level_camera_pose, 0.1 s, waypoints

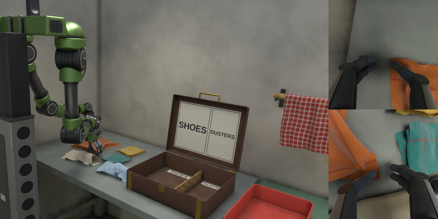R -404 727 1759, 36 93 -1, 74 -29 -60, 30, tips 0 -24 145, 12 23 146, -12 23 147. L -508 727 2125, -4 90 44, 83 27 -48, 30, tips 0 25 146, 12 -23 146, -12 -22 147. Base. Camera 1532, 1 23 97, 100 -5 0
R399682690536593499574471440030t500500500i500500500m500500500 L373682781496590544583527452030t500500500i500500500m500500500 B500500500

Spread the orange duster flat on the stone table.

R399682689536593499574471440031t500499500m500501500 L374682783497590544583527451031m500500499
